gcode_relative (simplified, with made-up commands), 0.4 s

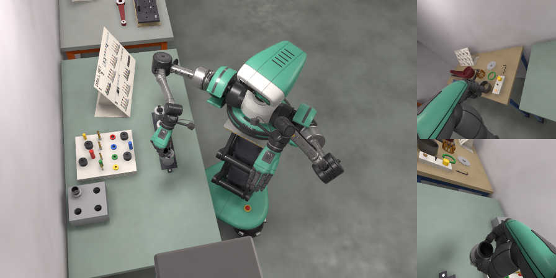R 409 -281 258, -1 -1 -100, 100 1 -1, 14, tips 17 26 124, 17 65 125, 6 45 63, -10 43 56, -22 42 51. L 437 152 539, 0 0 -100, -100 0 0, 96, tips 15 12 123, 21 -106 124, 4 -106 125, -13 -107 122, -28 -104 102. Base. Camera 1143 234 1834, -49 -20 -85, -50 87 8

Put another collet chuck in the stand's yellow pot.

T1 G91 G1 X0.0 Y0.0 Z0.0 A0.0 B0.0 C0.0 S0.0
M100 (base) -81.2 -41.3 -4.8
